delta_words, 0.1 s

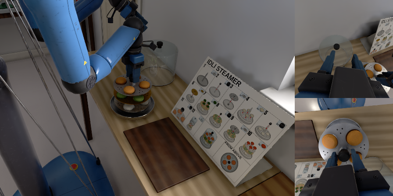R -33 580 866, 0 100 0, -56 0 83, 43. L 7 441 1095, 76 65 -3, -3 0 -100, 52. Base. Camera 744, 3 63 78, 100 -5 0

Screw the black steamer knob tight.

R right 0 ccw 12 close 22 B500500500
